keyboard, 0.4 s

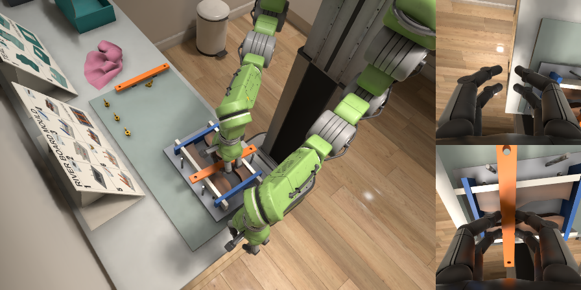R 83 849 451, 0 100 0, -53 0 85, 18, tips 19 -17 146, 18 17 146, -18 17 146, -18 -17 146. L 138 842 220, 0 100 0, -68 0 73, 20, tips 19 18 147, 18 -18 147, -18 -18 146, -18 17 146. Base. Camera 1789, 6 85 52, 100 -7 0

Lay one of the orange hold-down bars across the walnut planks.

R> d14 f4 s8 q4 x15 L> x1
